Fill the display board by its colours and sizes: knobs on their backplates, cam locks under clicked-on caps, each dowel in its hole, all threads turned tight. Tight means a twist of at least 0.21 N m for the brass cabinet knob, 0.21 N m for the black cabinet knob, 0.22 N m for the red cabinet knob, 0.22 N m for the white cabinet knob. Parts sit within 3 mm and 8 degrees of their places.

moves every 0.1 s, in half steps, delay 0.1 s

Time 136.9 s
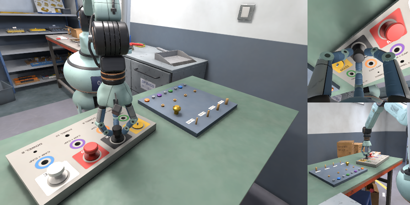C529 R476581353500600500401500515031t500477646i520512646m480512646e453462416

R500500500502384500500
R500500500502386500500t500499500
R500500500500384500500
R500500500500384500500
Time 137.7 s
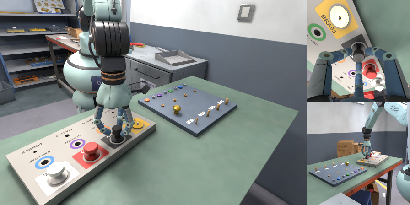C529 R476581353500600500503500400035t500474646i522513647m478513647e453462416

R500498500500384500500
R500500500500384502500
R500500500500384502500
R500500500500386502500
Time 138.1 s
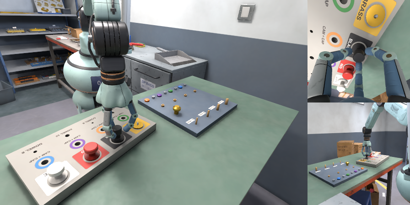C529 R476581353500600500579500439035t500474646i522513647m478513647e453462416

R500500500500384500500
R500500500500384500500
R500500500500384502500
R500500500500384502500
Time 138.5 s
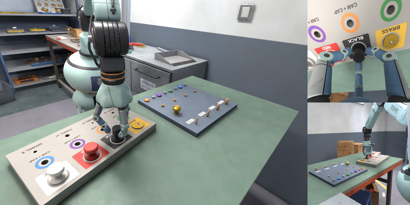C529 R476581353500600500599500511035t500474646i522513647m478513647e453462416

R500500500500386500500
R500500500500386500500
R500500500500386502500
R500500500500396502500
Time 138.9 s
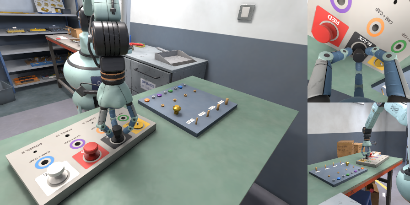C529 R476581353500600500546500589035t500474646i522513647m478513647e453462416

R500500500500414500500
R500500500500448500500
R500500500500482500500
hold
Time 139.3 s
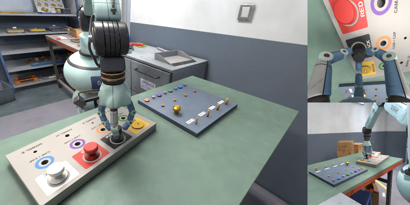C529 R476581353500600500486500599035t500474646i522513647m478513647e453462416

hold
Rt500505500i495497500m505497500
hold
Rt500505500i495497500m505497500
Rt500505500i495497500m505497500
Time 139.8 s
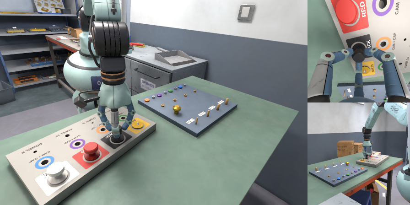C529 R476581353500600500485500599028t500478646i519511647m481511647e453462416

Rt500499500i499499500m505497500
Rt500513494i482489490m518489490
Rt500527484i466480473m533481474
Rt500530481i463479469m536480469
R500500500500506500500t500526484i467481474m531482474
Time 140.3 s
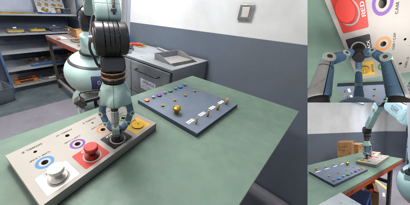C529 R476581353500600500485500599021t500481646i516509647m485509647e453462416

R500498500500536500500m531482475
R500498500500568500500t500525485
R498498500500592500500
R498500500498608498500t500527484i465480472m532481473
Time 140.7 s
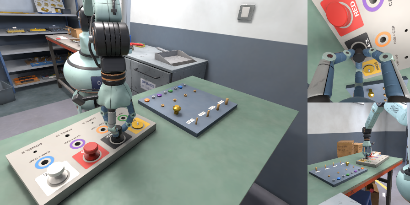C529 R477581353500600500511500599021t500481645i516509646m485509646e453462416

R498500500498612498500t500530481i462478467m536479468
R500500500500614500500t500533477i460476461m539477462
R500500500502614500500t500534476i459475459m540476460
R500498500500614498500
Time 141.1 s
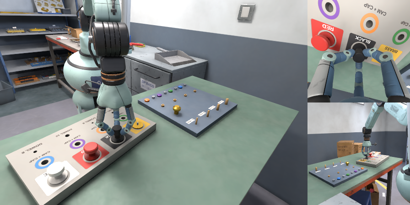C529 R477581353500600500581500559020t500482645i516510646m485509646e453462416

R500498502500616498500
R500500502500612500500
R500500500500612500500
R500498502500612500500
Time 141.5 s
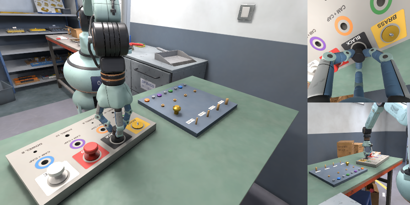C529 R476581353500600500597500477020t500482645i516509646m485509646e453462416

R500500502500614500500
R500500500500614498500
R500500500500612498500
R500500500500612500500
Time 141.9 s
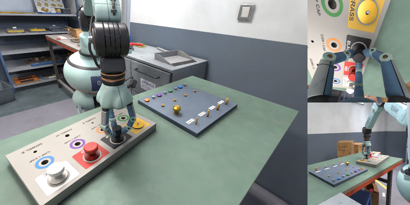C529 R476581353500600500546500411020t500482645i516510646m485509646e453462415

R502500500500614500500
R502500500500612500500
R502500500498614500500
R502500500498612500500
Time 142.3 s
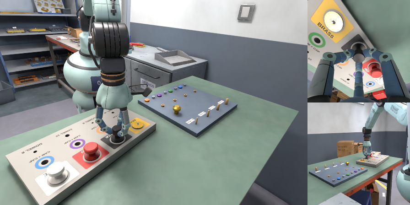C529 R476582353500600501463500407020t500482645i516510646m485509646e453462415

R500500500500612498500
R500500500500612498500
R500500500500614500500
R500500500500612500500
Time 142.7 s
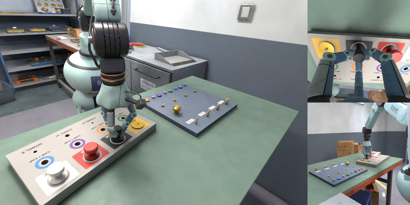C529 R476582353500600500406500466020t500482645i516510646m485509646e453462416

R500500500500600500500
R500500498500584500500
R500500498498552500500
hold
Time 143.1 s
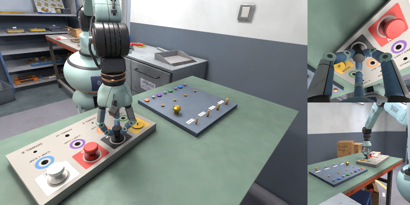C529 R476582353500600501408499540020t500482645i516510646m485509646e453463415

R500500500500502500500
hold
Rt500527484i466479472m533480472
Rt500510496i487492493m513492493
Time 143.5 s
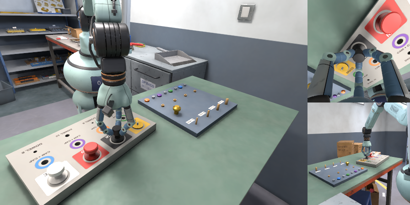C529 R476582353500600500412500547020t500482645i516510646m485509646e454462415

R500498498t500499500i501500500m499500500
Rt500497500i502501500m498501500
R500500500500494500500t500496500i503502500m497502500
R500500500500464500500
R500500500500430500500i502501500
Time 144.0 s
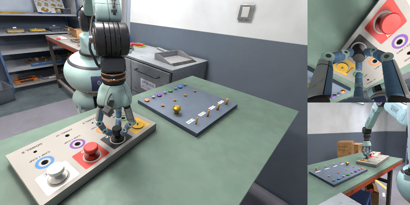C529 R476581353500600500411500545027t500478646i518511647m482511647e453462416

R500500500500406500500i503501500m497502500
R500500500500392500500t500499501
R500500500500388500500t500498501
R500500500500386500500
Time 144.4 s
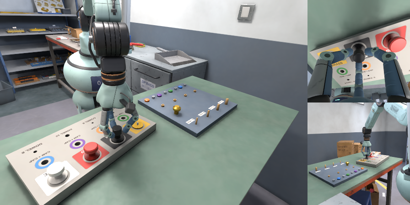C529 R476581353500600500402500482032t500476646i521513647m479513647e453462416

R500500500500388502500m499500500
R500500500500388502500t500499500
R500500500500386500500
R500500500500386500500
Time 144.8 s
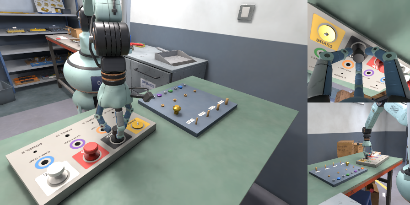C529 R476581353500600500450500414035t500475647i522513647m478513647e454462416

R500500500500386502500
R500500500500388502500
R500500500502386502500
R500500500502386502500
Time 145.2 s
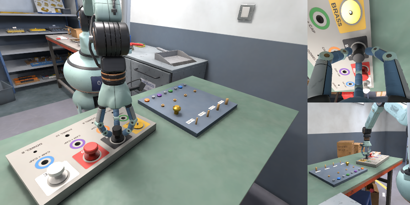C529 R476581353500600499522500402035t500474647i522513647m478513647e453462416

R500500500500388500500
R500500500500388500500
R500500500500388500500
R500500500500386500500
